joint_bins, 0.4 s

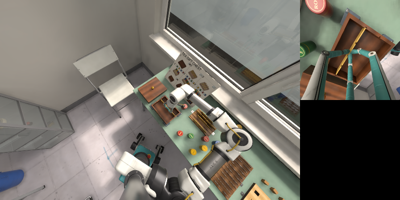R joints 120 24 -107 95 -77 78 91, 561 4 33, 0 1 -100, -92 40 1, 0, tips 0 -7 199, 4 3 198, -4 4 199. Torso joints 161. Base. Camera 260 22 906, 31 18 -93, 49 -87 0

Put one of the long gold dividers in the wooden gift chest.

128 128 128 128 128 128 128 8 128 111 135 149 140 138 107 140 138 128 128 128 128
